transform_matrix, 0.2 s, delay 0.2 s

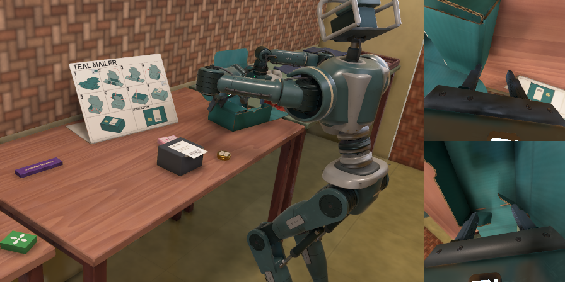R 499 -123 88, 2 2 -100, 100 -1 2, 73. L 513 127 93, 53 -13 -84, 3 99 -13, 54. Base. Camera -647 1456 723, 60 -69 -41, -72 -69 10
right matrix: 0.007 1.000 0.017 0.499 1.000 -0.007 0.016 -0.123 0.017 0.016 -1.000 0.088; gripper: 0.073
left matrix: -0.850 0.030 0.525 0.513 -0.046 0.990 -0.130 0.127 -0.524 -0.135 -0.841 0.093; gripper: 0.054
base: 0.000 0.000 0.000

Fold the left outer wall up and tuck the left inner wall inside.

right matrix: 0.016 0.993 -0.117 0.498 1.000 -0.013 0.026 -0.125 0.025 -0.118 -0.993 0.084
left matrix: -0.857 0.035 0.514 0.512 -0.036 0.991 -0.127 0.124 -0.514 -0.128 -0.848 0.087; gripper: 0.055
